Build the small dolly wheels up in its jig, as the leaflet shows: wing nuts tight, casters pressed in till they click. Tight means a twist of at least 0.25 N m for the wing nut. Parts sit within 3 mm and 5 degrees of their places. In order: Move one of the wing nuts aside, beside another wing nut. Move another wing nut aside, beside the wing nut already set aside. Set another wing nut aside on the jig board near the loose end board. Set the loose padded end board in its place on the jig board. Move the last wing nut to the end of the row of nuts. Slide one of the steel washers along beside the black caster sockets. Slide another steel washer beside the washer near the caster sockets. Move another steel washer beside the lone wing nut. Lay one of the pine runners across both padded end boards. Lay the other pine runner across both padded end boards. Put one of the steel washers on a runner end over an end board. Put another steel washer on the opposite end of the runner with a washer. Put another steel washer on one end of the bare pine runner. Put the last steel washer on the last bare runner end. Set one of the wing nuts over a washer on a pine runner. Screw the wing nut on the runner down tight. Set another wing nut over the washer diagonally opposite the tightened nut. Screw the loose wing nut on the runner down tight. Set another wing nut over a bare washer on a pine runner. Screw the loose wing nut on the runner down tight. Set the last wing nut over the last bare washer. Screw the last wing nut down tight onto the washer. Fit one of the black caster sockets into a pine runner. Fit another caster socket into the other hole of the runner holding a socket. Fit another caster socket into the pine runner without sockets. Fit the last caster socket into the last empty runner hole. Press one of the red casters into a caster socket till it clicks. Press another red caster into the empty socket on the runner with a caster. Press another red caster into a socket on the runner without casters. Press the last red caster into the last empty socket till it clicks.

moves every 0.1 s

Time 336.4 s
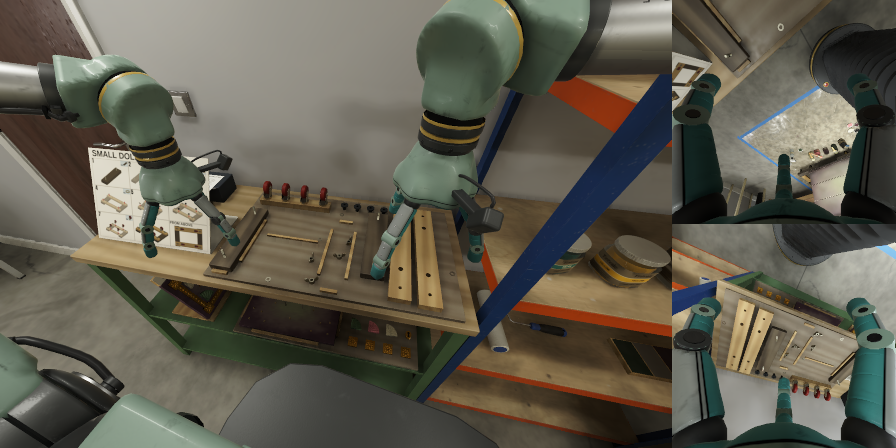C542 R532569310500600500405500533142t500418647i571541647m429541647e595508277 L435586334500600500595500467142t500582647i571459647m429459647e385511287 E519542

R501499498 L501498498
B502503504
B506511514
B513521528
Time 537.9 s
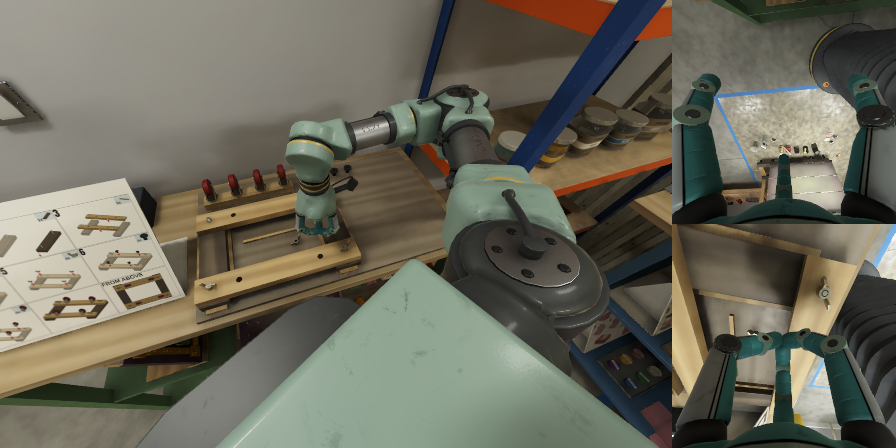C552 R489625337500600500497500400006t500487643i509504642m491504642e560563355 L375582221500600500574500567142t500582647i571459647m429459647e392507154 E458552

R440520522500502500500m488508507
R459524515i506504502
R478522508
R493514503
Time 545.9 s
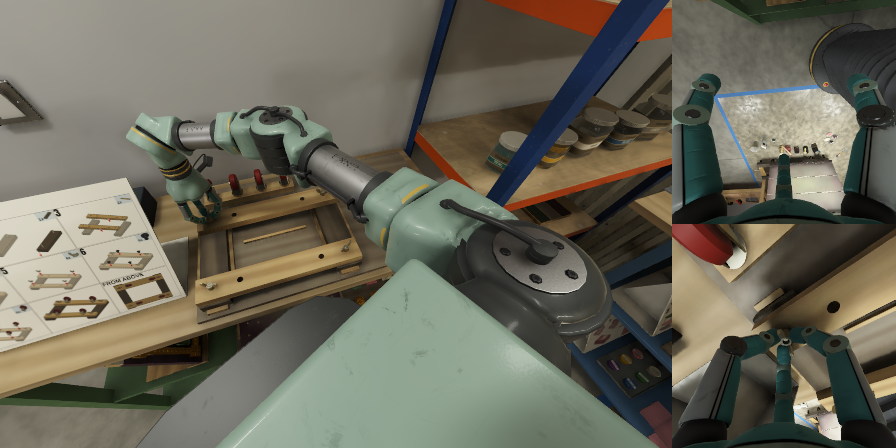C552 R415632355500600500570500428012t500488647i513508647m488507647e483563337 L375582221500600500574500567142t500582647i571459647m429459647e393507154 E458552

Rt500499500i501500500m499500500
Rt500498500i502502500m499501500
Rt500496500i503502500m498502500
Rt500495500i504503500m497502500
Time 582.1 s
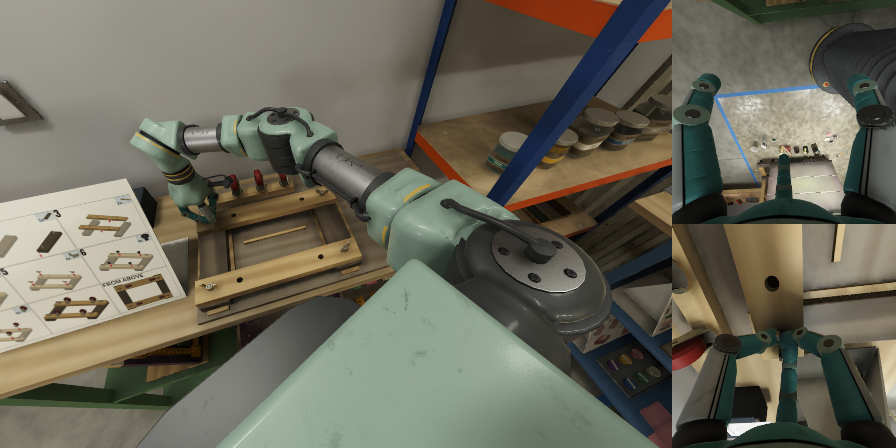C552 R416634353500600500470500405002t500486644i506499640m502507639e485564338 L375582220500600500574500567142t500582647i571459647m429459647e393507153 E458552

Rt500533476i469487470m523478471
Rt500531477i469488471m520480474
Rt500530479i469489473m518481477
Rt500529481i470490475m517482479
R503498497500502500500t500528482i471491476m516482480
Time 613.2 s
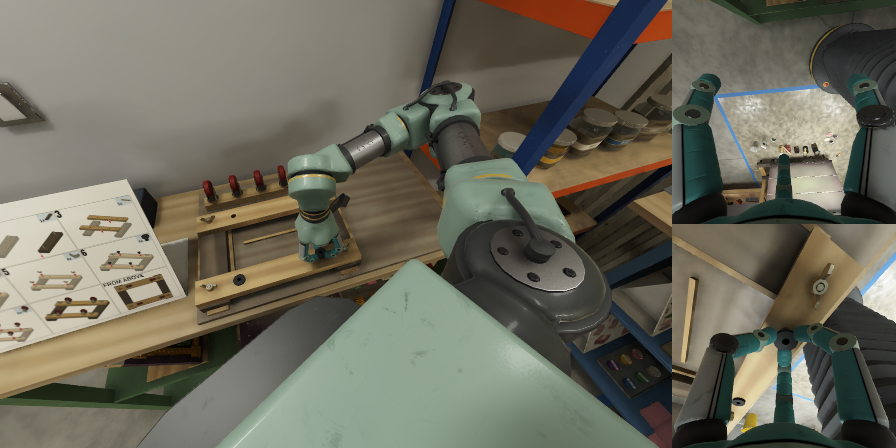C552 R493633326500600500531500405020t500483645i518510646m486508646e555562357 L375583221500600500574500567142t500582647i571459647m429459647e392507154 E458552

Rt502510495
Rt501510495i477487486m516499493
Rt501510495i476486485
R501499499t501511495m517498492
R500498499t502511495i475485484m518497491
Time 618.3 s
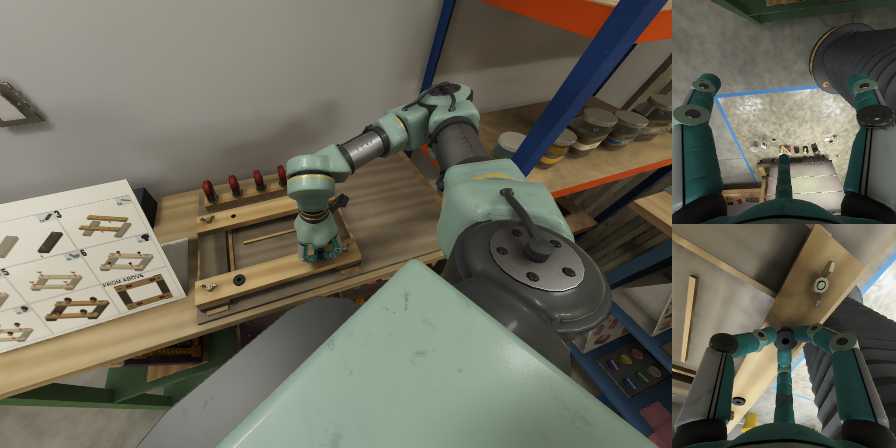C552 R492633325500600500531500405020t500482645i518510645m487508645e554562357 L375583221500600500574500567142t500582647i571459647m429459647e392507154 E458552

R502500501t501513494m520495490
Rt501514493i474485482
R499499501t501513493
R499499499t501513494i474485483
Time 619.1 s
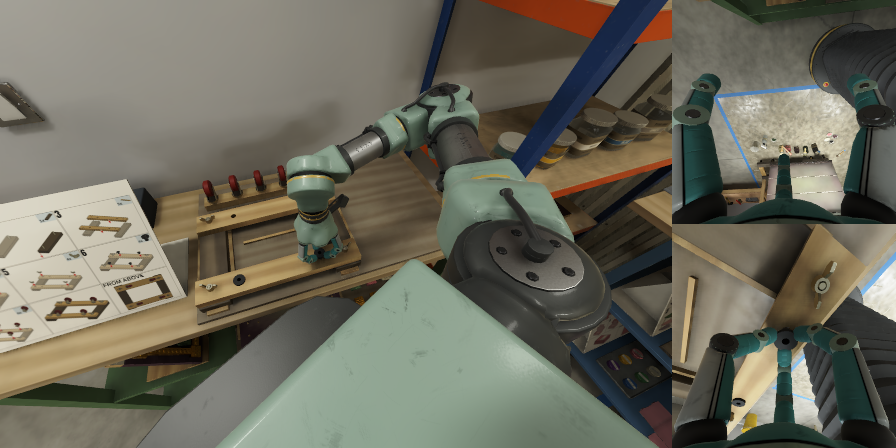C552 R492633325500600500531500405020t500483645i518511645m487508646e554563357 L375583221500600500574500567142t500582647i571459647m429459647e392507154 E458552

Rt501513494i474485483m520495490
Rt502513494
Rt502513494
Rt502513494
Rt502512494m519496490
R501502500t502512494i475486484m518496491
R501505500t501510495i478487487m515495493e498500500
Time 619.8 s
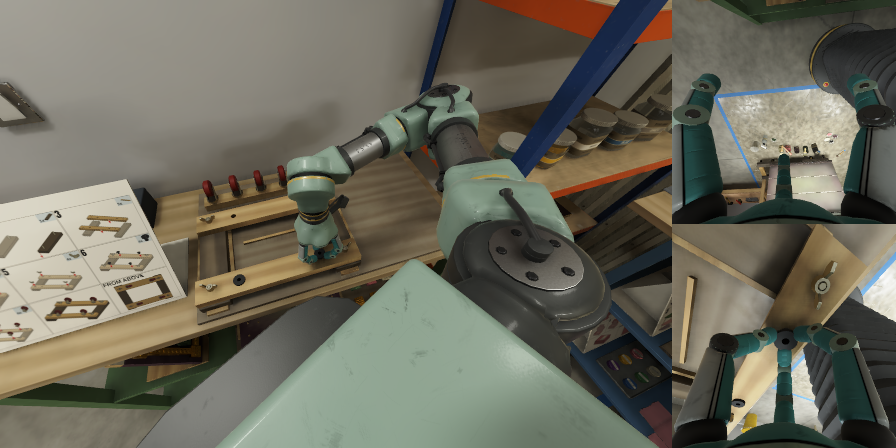C552 R492634325500600500531500405020t500483645i518510645m487509646e554563357 L375583221500600500574500567142t500582647i571459647m429459647e392507154 E458552

Rt501504498i490494495m507499497
R501502499t500499500i501500500m500501500
Rt500498500i502501500m499501500
Rt500497500i502501500m498502500
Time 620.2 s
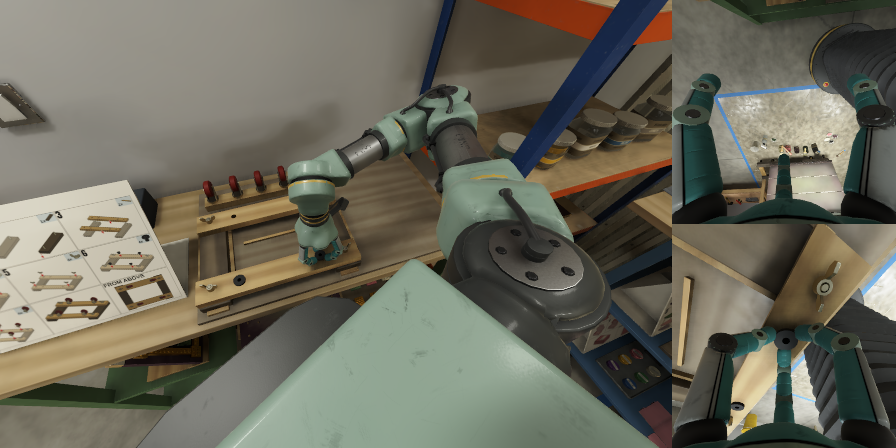C552 R492636325500600500531500405023t500481645i519511646m485509646e554563357 L375583221500600500574500567142t500582647i571459647m429459647e391507154 E458552

Rm498502500
Ri501501500m498502500
hold
hold
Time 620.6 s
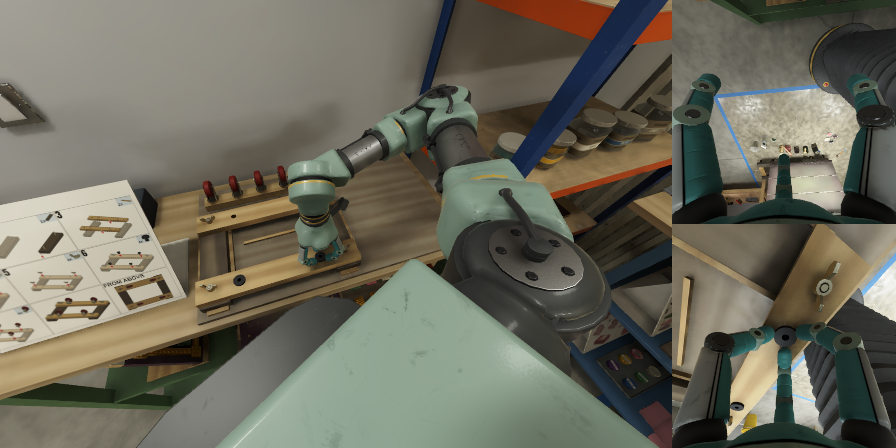C552 R492636325500600500531500405027t500479645i521512646m483510646e554563357 L375583221500600500574500567142t500582647i571459647m429459647e391507154 E458552

R501490500
R501478502t500498500i502501500m497501500
R502470514t500496501m495503501
R504471530t500496501i501501501m495503501
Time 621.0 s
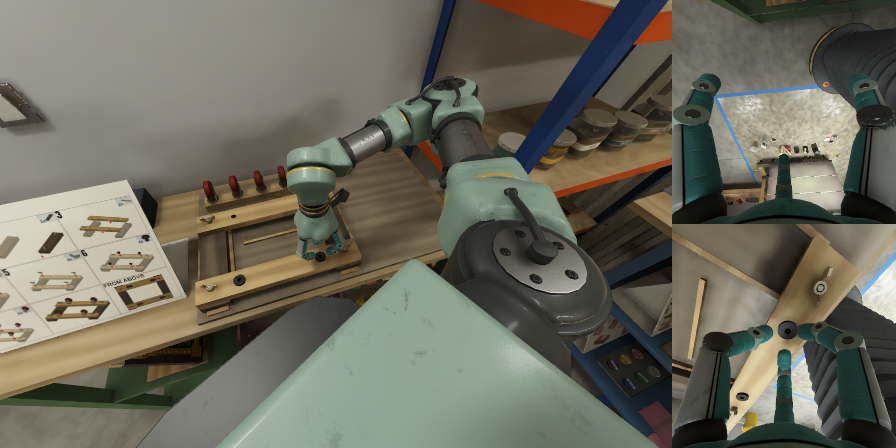C552 R493629328500600500531500405033t500476646i522513646m480512646e555560357 L375583221500600500574500567142t500582647i571459647m429459647e392507154 E458552

R506480550t500497501i501500501m496502501
R508490565t500498501
R509497574
R510500578t500499500m499500500
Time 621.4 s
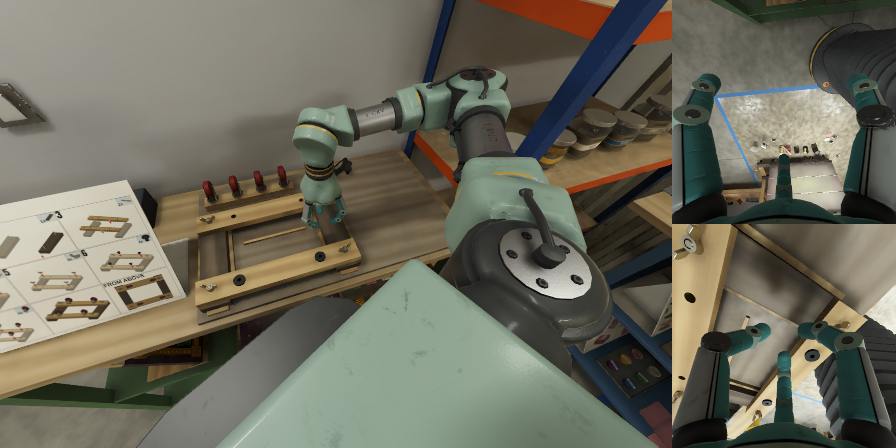C552 R495625350500600499531499405037t500474647i523513647m477513647e564555355 L375583221500600500574500567142t500582647i571459647m429459647e391507154 E458552

R509500578
R509500578
R509500577
R509500577
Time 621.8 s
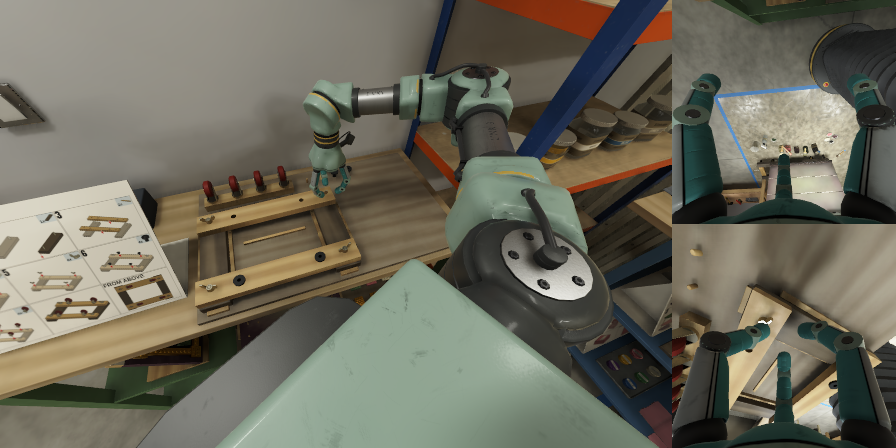C552 R498626378500600499531499405037t500473646i523513647m477513647e564555355 L375583221500600500574500567142t500582647i571459647m429459647e391507154 E458552

R509499577
R509500577
R508503571
R507507562
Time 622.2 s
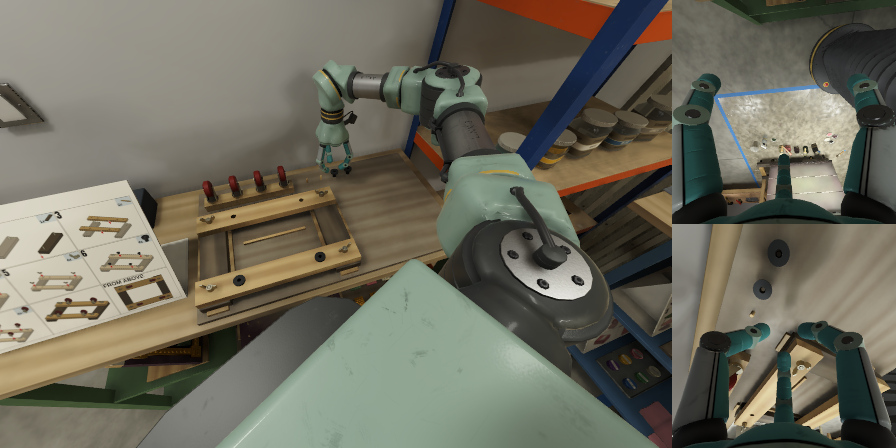C552 R501627404500600499531499405037t500473646i523513647m477513647e554555357 L375583220500600500574500567142t500582647i571459647m429459647e391507153 E458552

R505513546
R503519529
R502520513
R501512504
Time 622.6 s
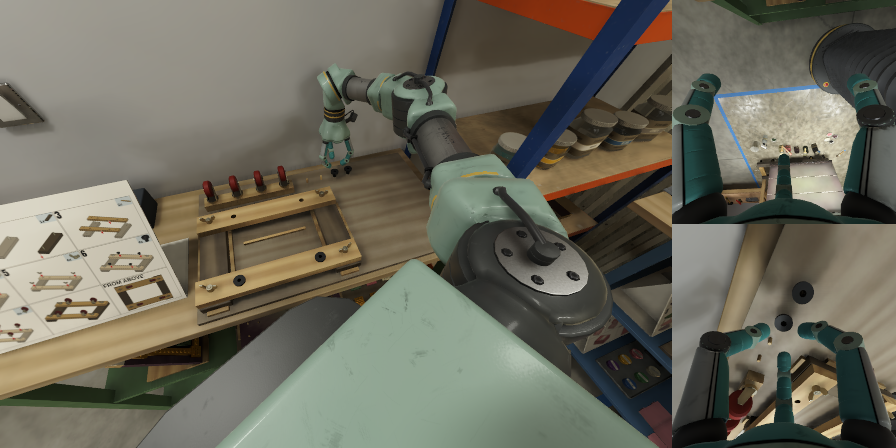C552 R502633415500600499531499405037t500473646i523513647m477513647e542560358 L375583220500600500574500567142t500582647i571459647m429459647e392507153 E458552

hold
R501499499
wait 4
R500498498
hold
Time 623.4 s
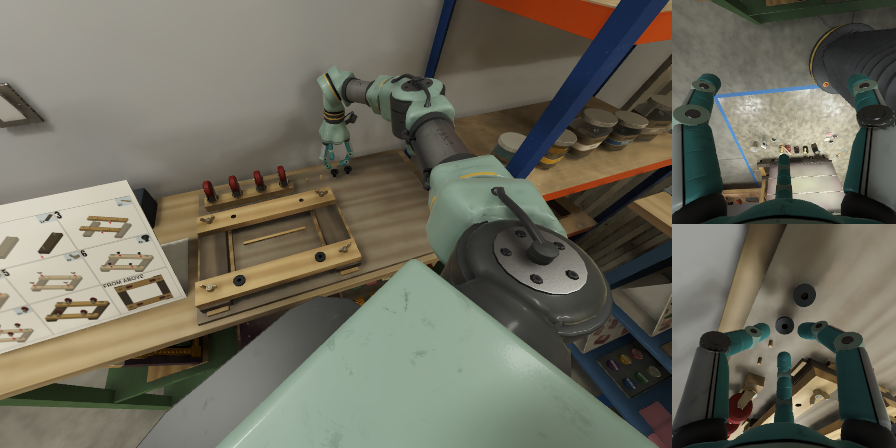C552 R502634415500600500531500405037t500473646i523513647m477513647e542560358 L375583220500600500574500567142t500582647i571459647m429459647e392507153 E458552

hold
hold
R501511498
R501522497
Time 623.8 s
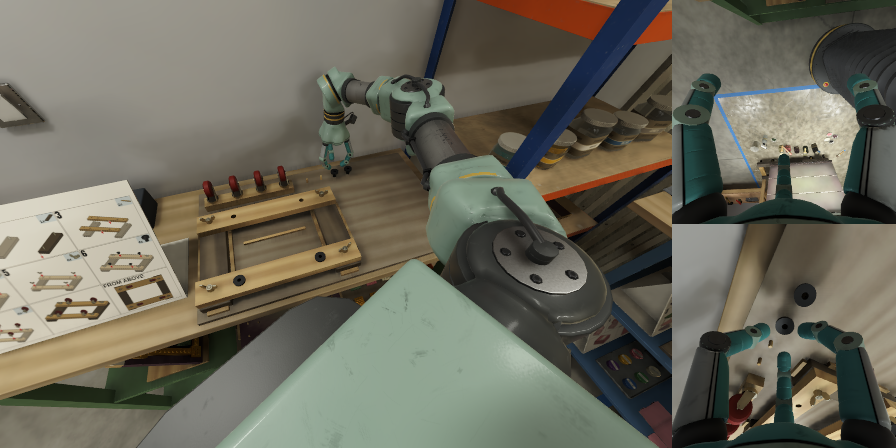C552 R502636415500600500531500405037t500473646i523513647m477513647e541561358 L375583220500600500574500567142t500582647i571459647m429459647e392507153 E458552

R501528497
R500522498
R500513499
hold
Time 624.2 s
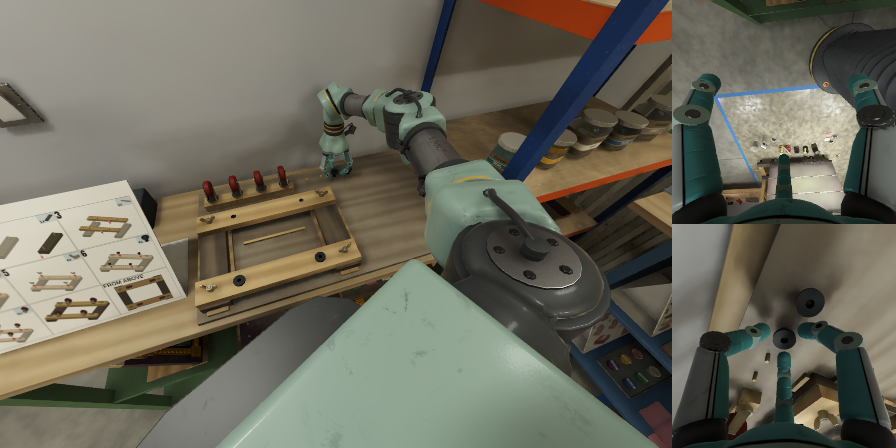C552 R502643414500600500531500405037t500473646i523513647m477513647e539566357 L375583220500600500574500567142t500582647i571459647m429459647e392507153 E458552

hold
Rt500504500i496498500m504498500
Ri495498500m505497500
Rt500504500i495497500
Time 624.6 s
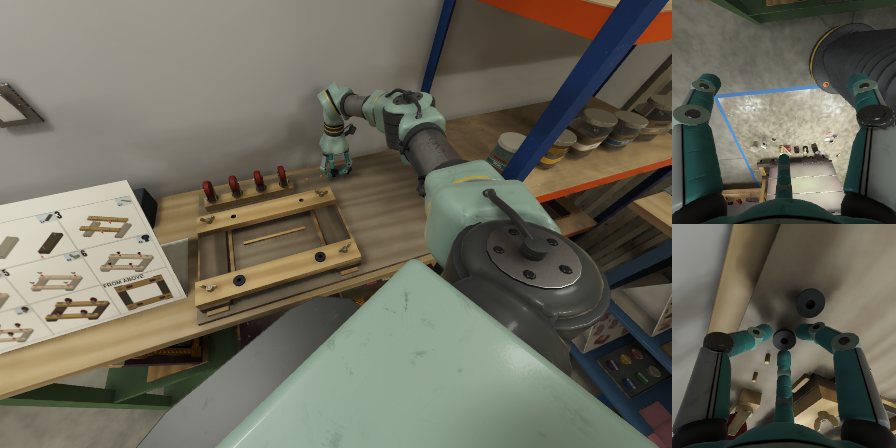C552 R502644415500600500531500405032t500476646i521512647m479512647e539566357 L375583220500600500574500567142t500582647i571459647m429459647e392507153 E458552

Rt500504500i496498500m504498500
Rt500511496i486492493m515491493
Rt500502500i499499500m501499500
Rt500507497i490494495m510494495
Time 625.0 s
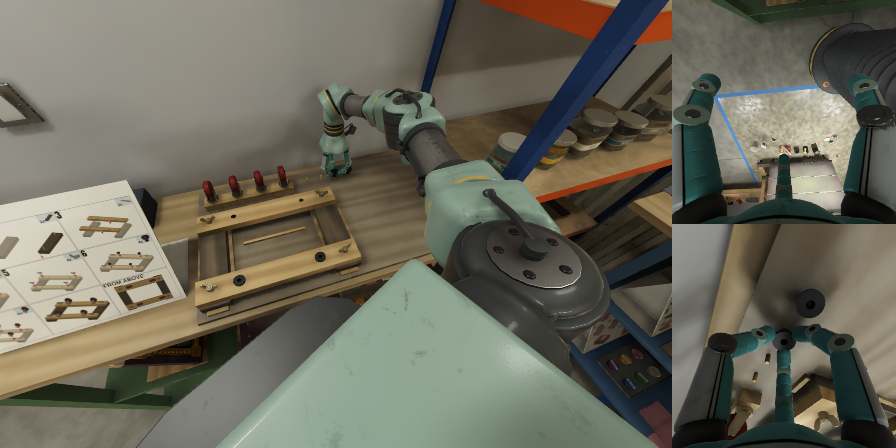C552 R502644415500600500531500405024t500480646i517510646m483509647e539566357 L375583220500600500574500567142t500582647i571459647m429459647e392507153 E458552

Rt500515492i480489488m520489488
R501497498t500519490i475486484m525486484
R501493498t500517492i478487486m522488486
R501487498t500517492i476485485m523490486
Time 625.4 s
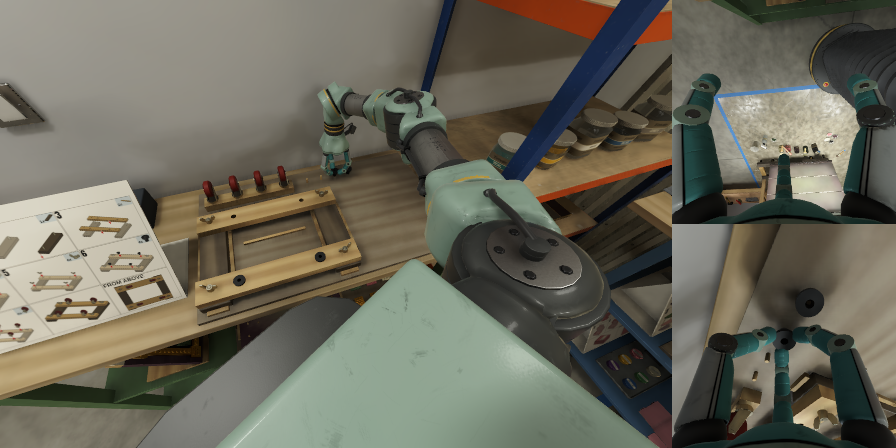C552 R502643415500600500531500405020t500482645i516511646m485505645e540566357 L375583220500600500574500567142t500582647i571459647m429459647e392507153 E458552

R500483498i477484485m523493487
R501483498i478484485
R501488498t500515492i478484485m521494488
Rt500514493i479485487m520494490
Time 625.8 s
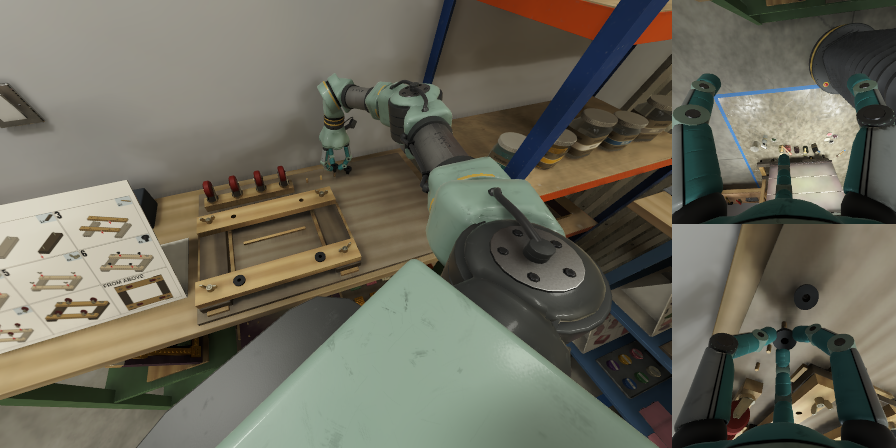C552 R502638415500600500531500405020t500482645i517510646m485507645e541563357 L375583220500600500574500567142t500582647i571459647m429459647e392507153 E458552

Ri480486487m519495490
hold
Rt500513494m518495491
R500497498i479487487m517494491
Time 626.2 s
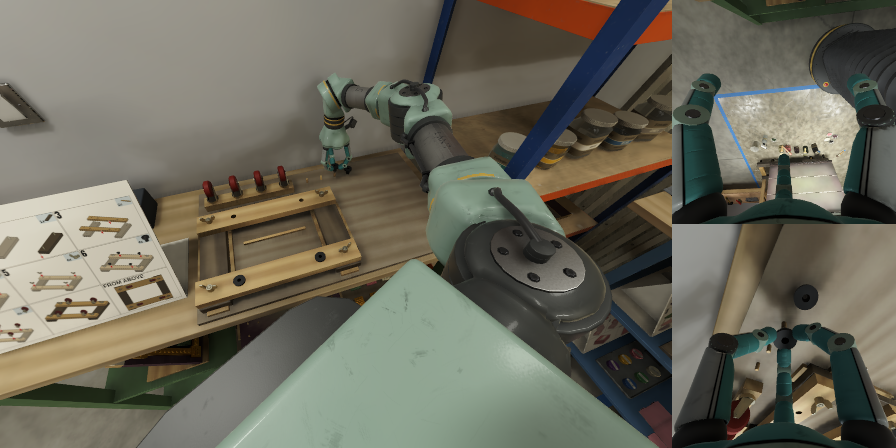C552 R502638415500600500531500405020t500482645i518509646m486508645e541563357 L375583220500600500574500567142t500582647i571459647m429459647e392507153 E458552

R496489496
R491479491
R478472481
R465471471m516495492
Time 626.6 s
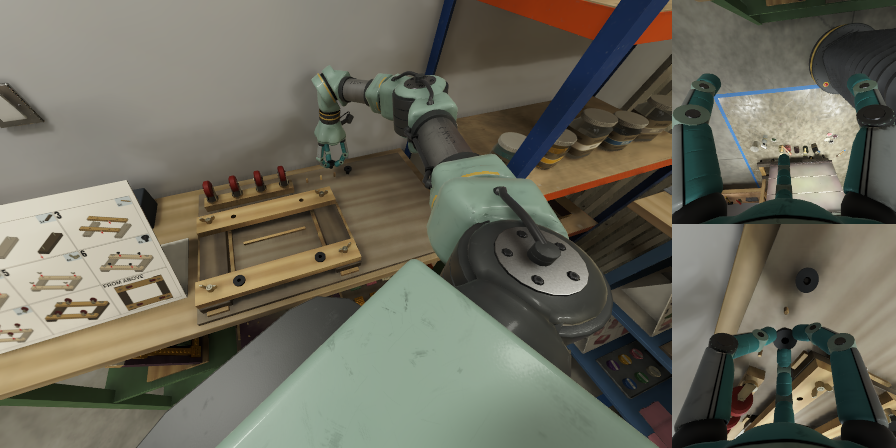C552 R497631411500600500531500405020t500482645i518509646m486508645e542559358 L375583220500600500574500567142t500582647i571459647m429459647e392507153 E458552

R453474462
R446478457
R443483454
R442487454
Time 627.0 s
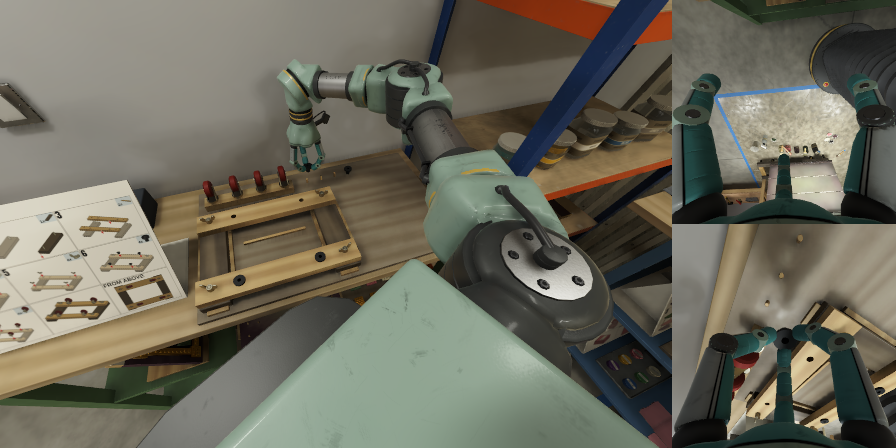C552 R478624397500600500531500405020t500482645i518509646m486508645e538555358 L375583220500600500574500567142t500582647i571459647m429459647e392507153 E458552

R443490454
R443491454
R443491454
R442492453
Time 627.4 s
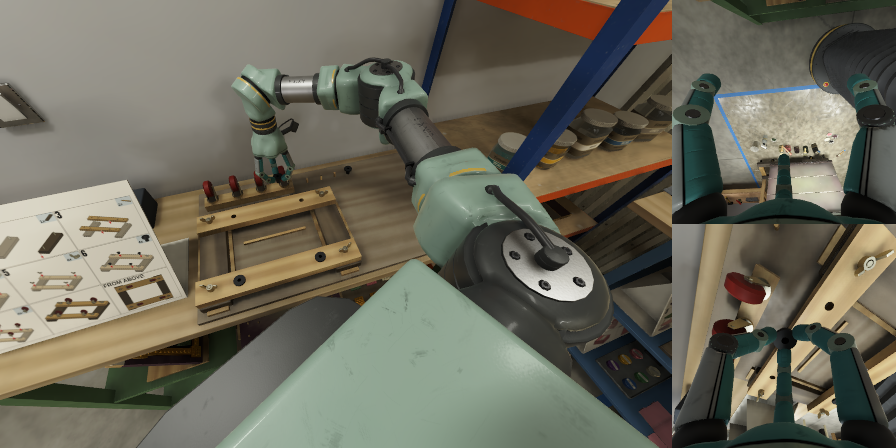C552 R460622383500600500531500405020t500482645i518509646m486508645e526553357 L375583220500600500574500567142t500582647i571459647m429459647e392507153 E458552

R442494453
R443496454t501512494i478488487m516496493
R446501457
R452506461
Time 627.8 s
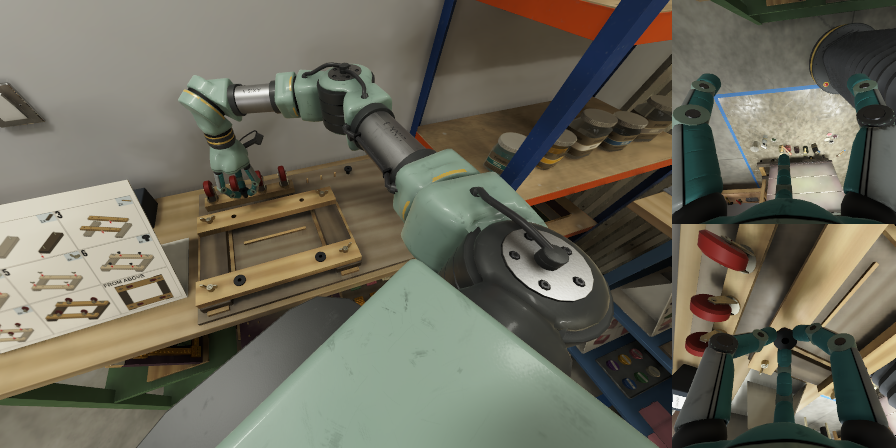C552 R440621367500600500531500405020t500482645i518510646m486509645e509553353 L375583220500600500574500567142t500582647i571459647m429459647e392507153 E458552

R465512471
R479515482t501511495i479488487m515496492
R492512492t501510495
Rt501510496i480488488m515496493
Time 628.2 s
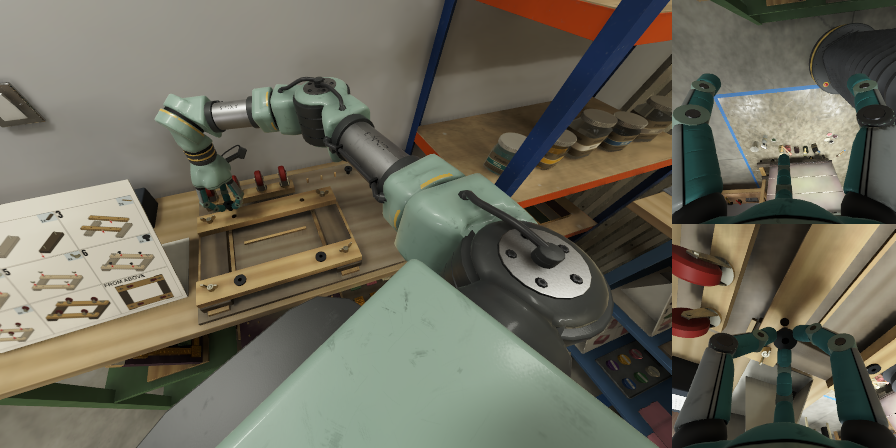C552 R430626359500600500531500405020t500482645i518510646m486509645e500557348 L375583220500600500574500567142t500582647i571459647m429459647e392507154 E458552

Rt501511495i479488487
Rt501512494i478487486m516496492
Rt501511495i478488487m515496493
hold
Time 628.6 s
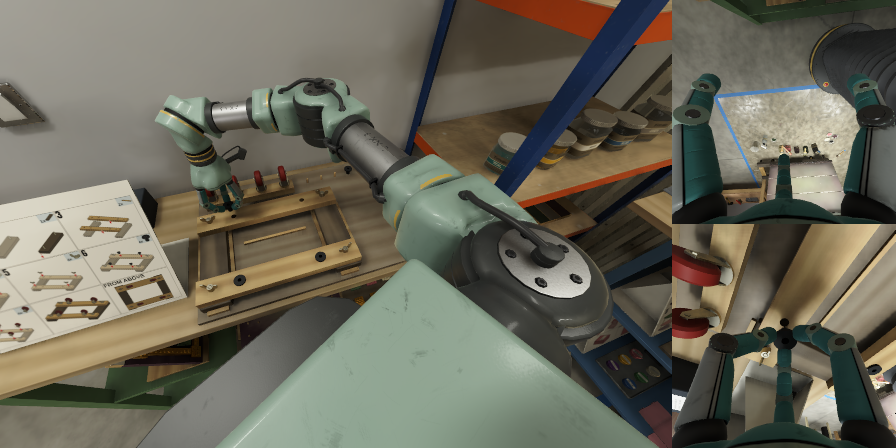C552 R430626359500600500531500405020t500482645i518510646m486509645e499557348 L375583220500600500574500567142t500582647i571459647m429459647e392507153 E458552

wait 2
Rt501510495i479488487m514497493
hold
R503499500t501510496m514497494
Rt501511495i478487486m515496493
Rt501511495i477487486m516496492
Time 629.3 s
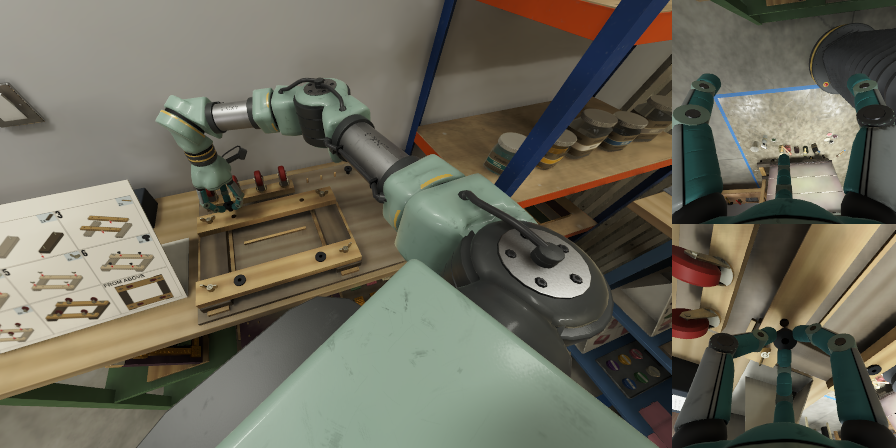C552 R430626359500600500531500405021t500482645i517510646m486509646e500557348 L375583220500600500574500567142t500582647i571459647m429459647e392507153 E458552

hold
R501498500t501510495i479488487m515497493
Rt501510495
Rt501510495m514497494
Rt501510495m515497493
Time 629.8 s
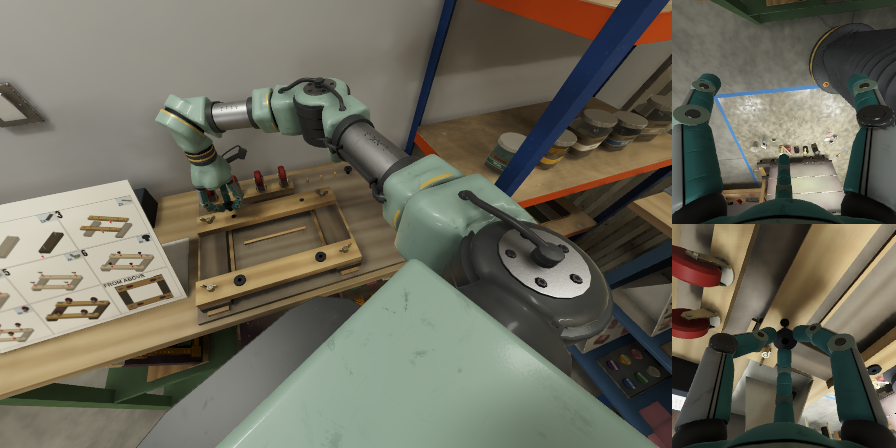C552 R430626359500600500531500405020t500482645i517510646m486509646e499557348 L375583220500600500574500567142t500582647i571459647m429459647e392507153 E458552

Rt501511495i478487486m516496493
R502502500t501511495
R502509499500500499500t501511495i477487486
R501515499t501511495
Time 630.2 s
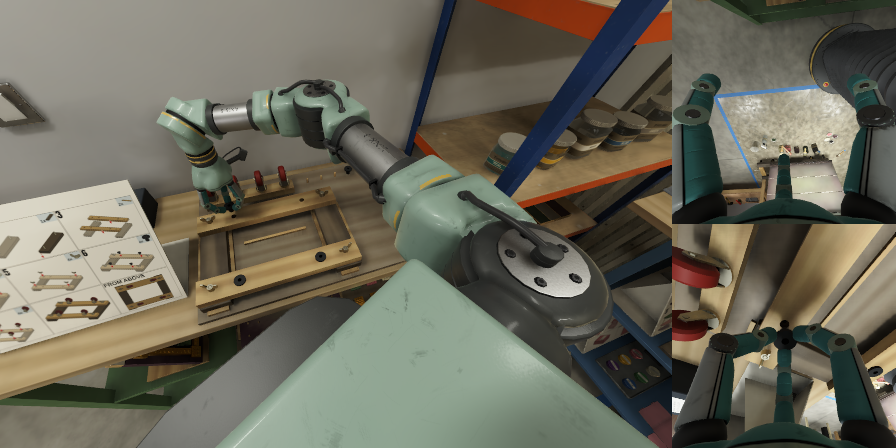C552 R430628359501600500531500405020t500482645i517510646m485509646e499558348 L375583220500600500574500567142t500582647i571459647m429459647e392507153 E458552

R501515499t501510495i478487486m515497493
R501512500500500499500t501509496i479488487
R502510500t501509496
R502508499t501509496
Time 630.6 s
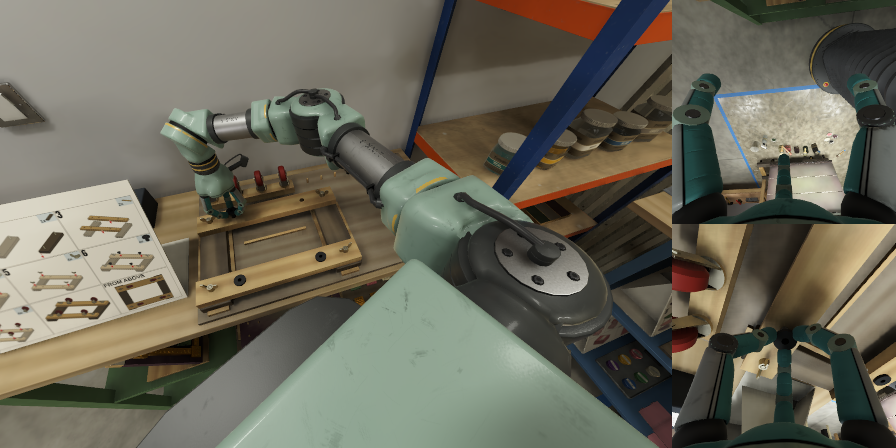C552 R430632359502600500531499405021t500482645i517510646m485509646e498561347 L375583220500600500574500567142t500582647i571459647m429459647e392507153 E458552

Rt501509496
Rt501509496m515498493
Rt501509496
Rt501509496
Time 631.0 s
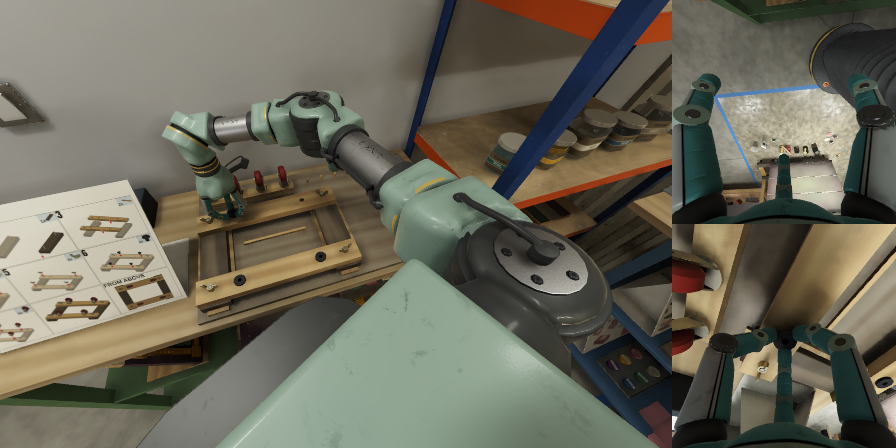C552 R430634359502600500531499405021t500482645i517510646m485509646e497561347 L375583220500600500574500567142t500582647i571459647m429459647e392507153 E458552

Rt501509496
R502500500t501509496
R502504500t501509496
R502506500t501505498i488493494m508498497
Rt500501500i499499500m501500500
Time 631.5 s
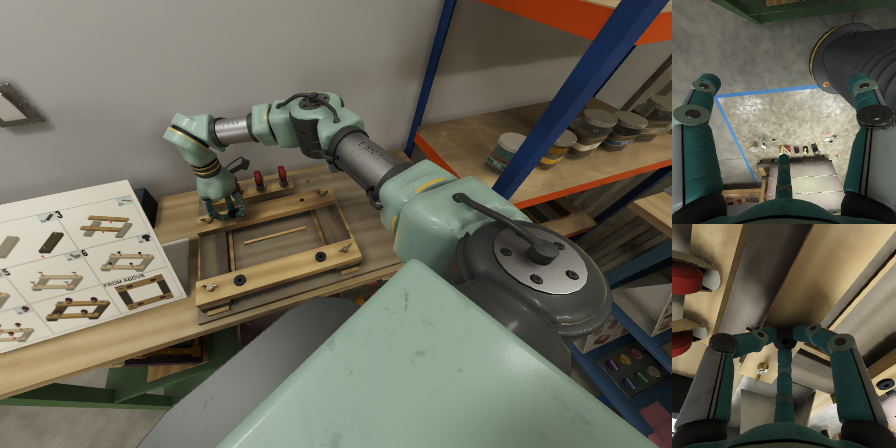C552 R430634359502600500531499405021t500482645i517510646m485509646e497562347 L375583220500600500574500567142t500582647i571459647m429459647e392507153 E458552

Rt500499500i501501500m499501500
Rt500497500i502501500m498502500
Rt500496500i502501500m497502500
hold
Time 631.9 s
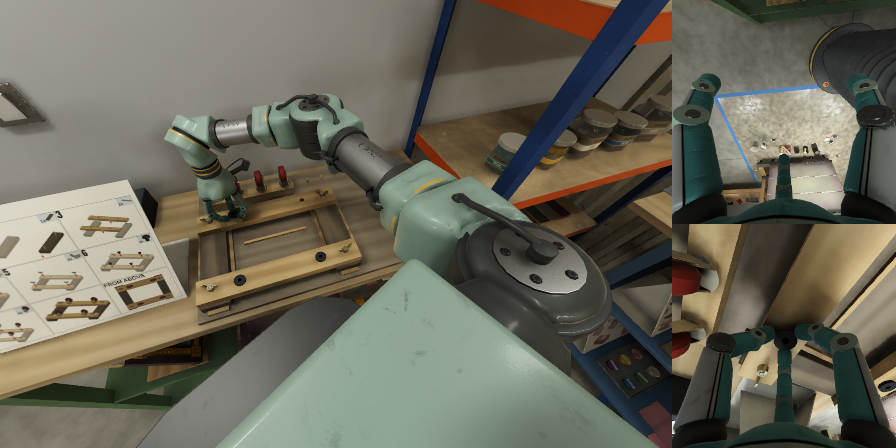C552 R430635359502600500531499405026t500480645i520511647m484510646e497563347 L375583220500600500574500567142t500582647i571459647m429459647e392507153 E458552

Rt500499500i501501500
Rt500501500m498501500
R502495500
R503484501m499501500
R510474506t500497500i502501499m496502500
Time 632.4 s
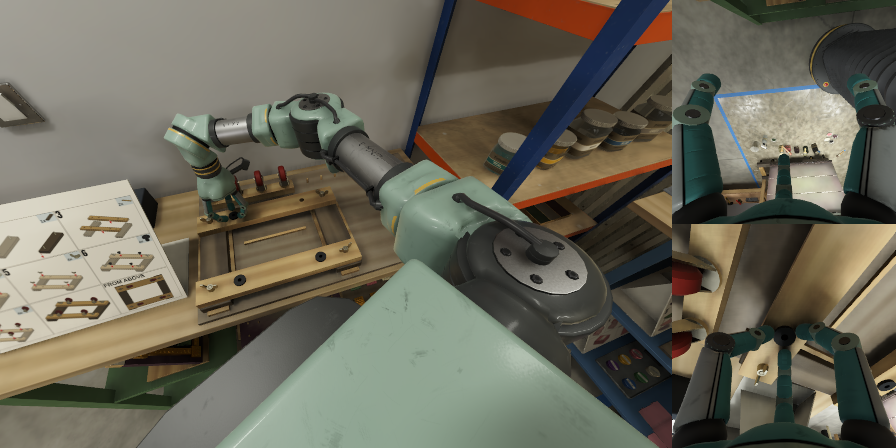C552 R430634359502600500531499405029t500479646i521512647m481512646e498562347 L375583220500600500574500567142t500582647i571459647m429459647e392507153 E458552

R525469516t500496501i502501500
R541473527t500496501i502501500
R554481537t500497501m498501501
R560489541
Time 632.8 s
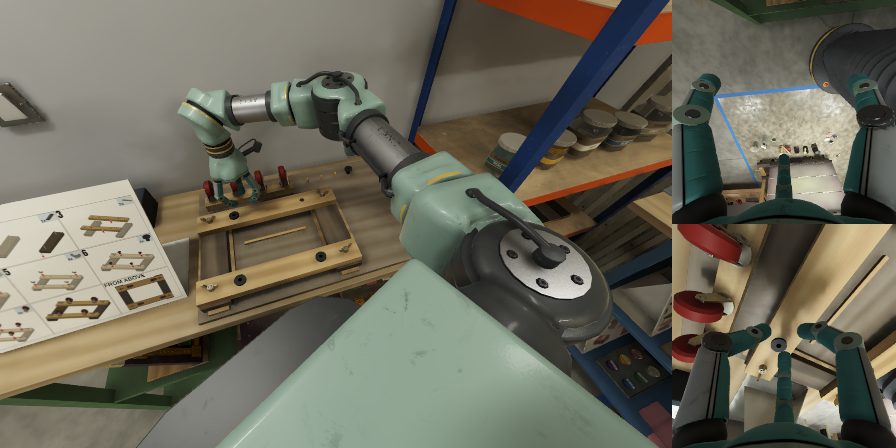C552 R441625367502600500531499405036t500474646i523513646m478514646e509555353 L375583220500600500574500567142t500582647i571459647m429459647e392507154 E458552

R563496543500500501500
R562499543
R563502543
R562503542
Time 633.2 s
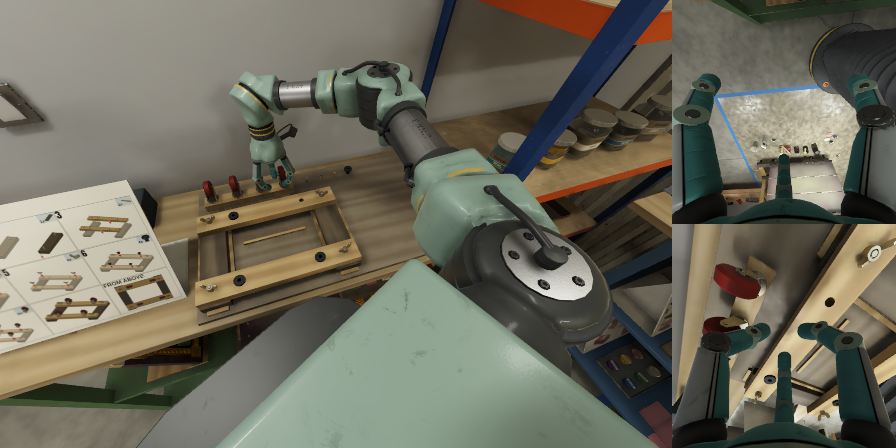C552 R462624382501600500531500405037t500473647i523513647m477514647e527554357 L375583220500600500574500567142t500582647i571459647m429459647e392507153 E458552

R562504542
R562505542
R562505542500500500500
R562505542
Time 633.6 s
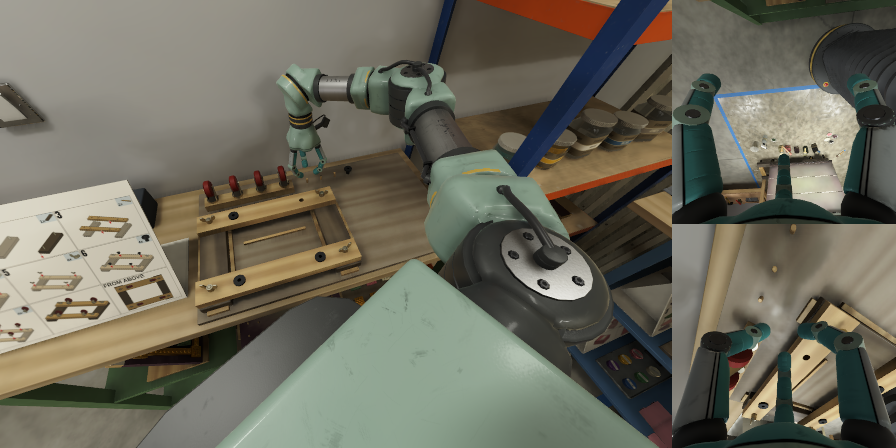C552 R484626397501600500531499405037t500473647i523513647m477514647e541555358 L375583220500600500574500567142t500582647i571459647m429459647e392507153 E458552

R561504542
R560505541
R556507538
R547511532
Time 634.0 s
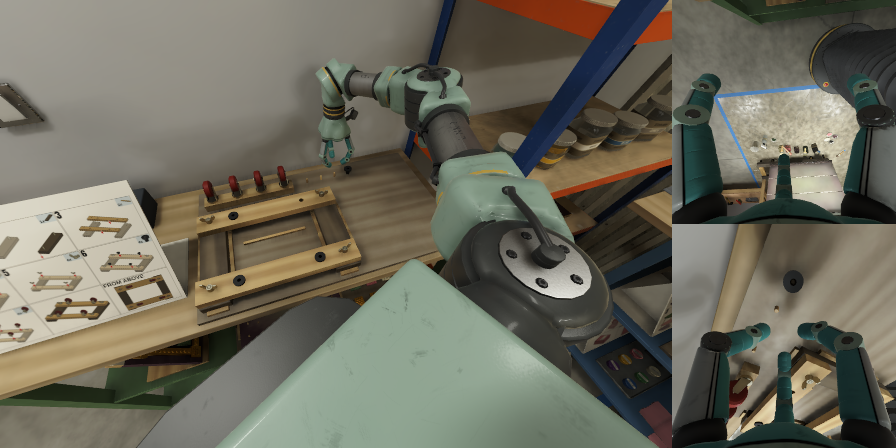C552 R505629412501600499531499405037t500473647i523513647m477514647e547557358 L375583220500600500574500567142t500582647i571459647m429459647e391507153 E458552

R534514522
R520513513
R510508505
hold
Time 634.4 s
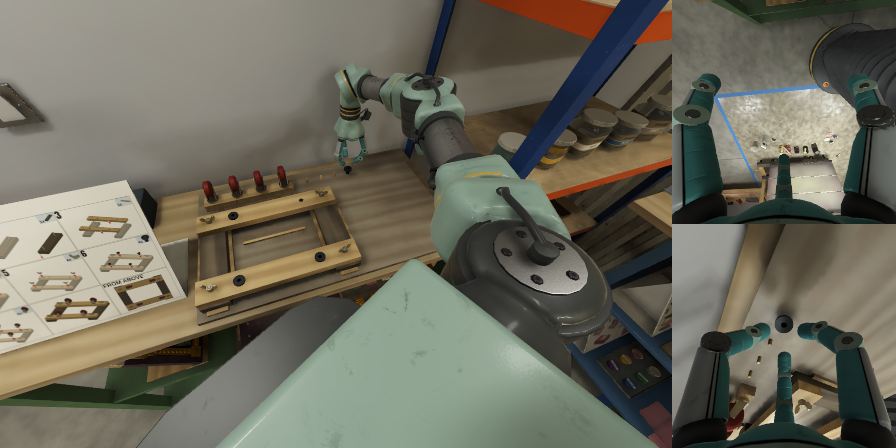C552 R514634419501600499531499405037t500473647i523513647m477514647e546560357 L375583220500600500574500567142t500582647i571459647m429459647e391507153 E458552

hold
R500498498
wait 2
R500498498500500501500
R499498498
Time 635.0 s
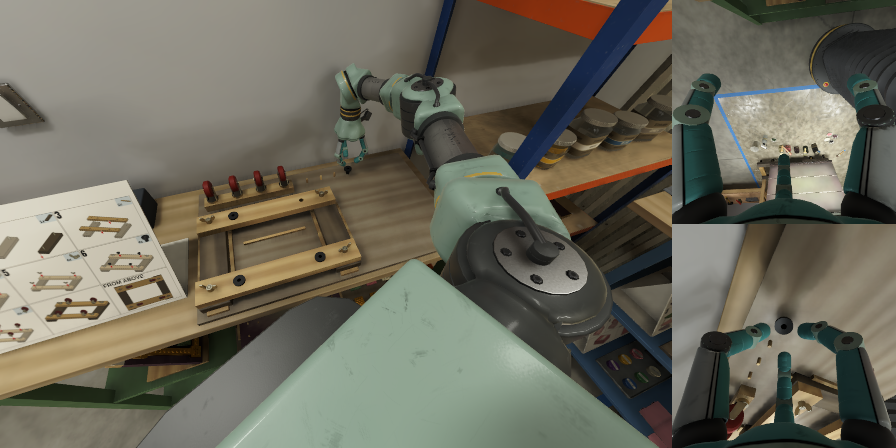C552 R514634419501600500531500405037t500473647i523513647m477514647e546560357 L375583220500600500574500567142t500582647i571459647m429459647e392507153 E458552

hold
hold
hold
R500511498
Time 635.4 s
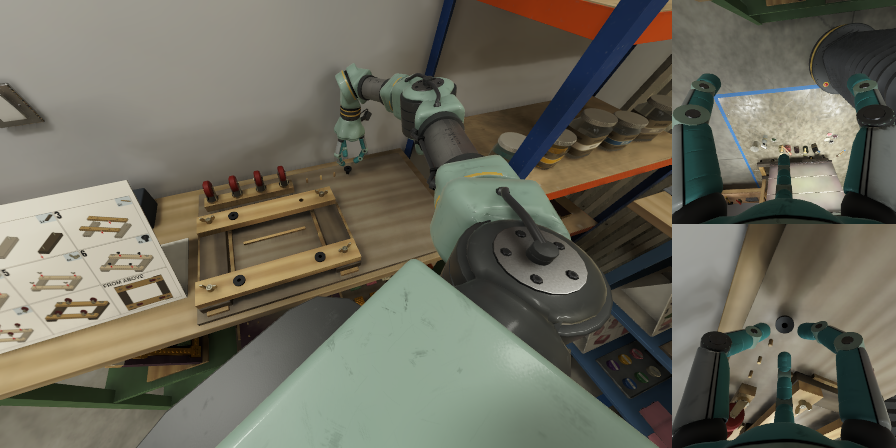C552 R514634419500600500531500405037t500473647i523513647m477514647e546560357 L375583220500600500574500567142t500582647i571459647m429459647e392507153 E458552

R500522497
R500527497
R500522498
R501513499
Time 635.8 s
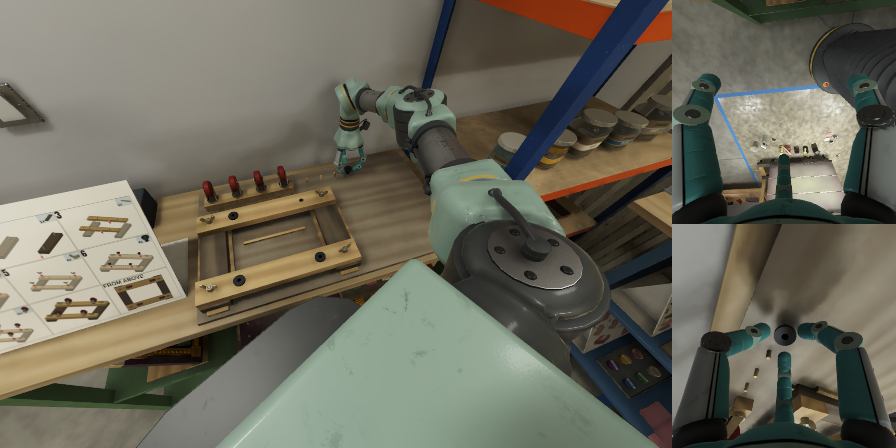C552 R514643418500600499531499405037t500473647i523513647m477514647e544565357 L375583220500600500574500567142t500582647i571459647m429459647e392507153 E458552

hold
hold
Rt500504500i497498500m504497500
Rt500505500i496498500m505496500
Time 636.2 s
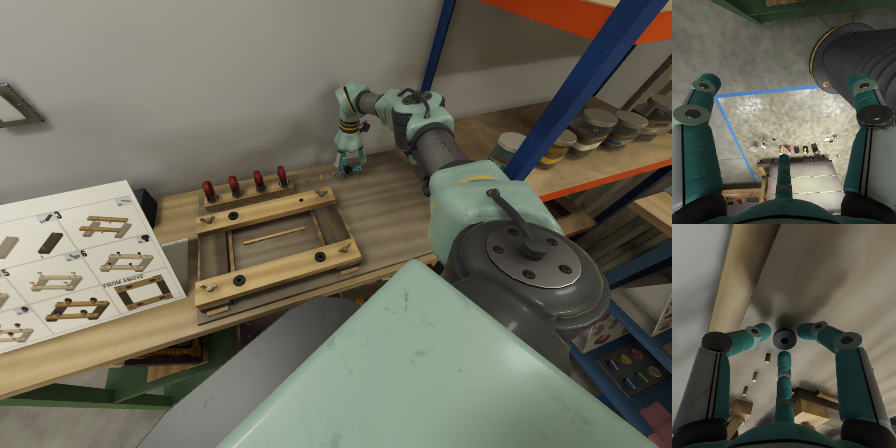C552 R514643419500600500531500405034t500475647i522513647m478513647e544566357 L375583220500600500574500567142t500582647i571459647m429459647e392507153 E458552

Rt500505500i496498500m505496500
Rt500502500i498499500m502499499
Rt500511496i486492494m514492493
Rt500502500i498498500m501499500
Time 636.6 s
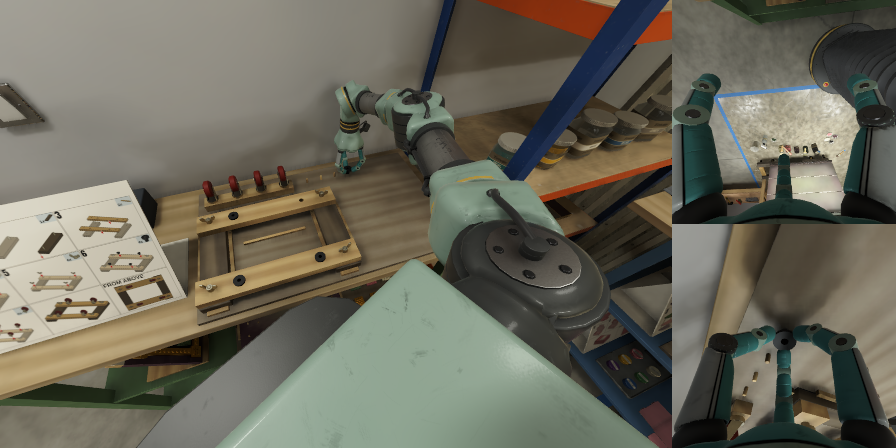C552 R514644419500600500531500405022t500481646i517510646m484509645e544566357 L375583220500600500574500567142t500582647i571459647m429459647e392507153 E458552

Rt500508497i491494496m510494496
Rt500516492i480488488m521489488
R501497498t500519489i476486484m525487484
R501493498t500514493i481489489m519491489
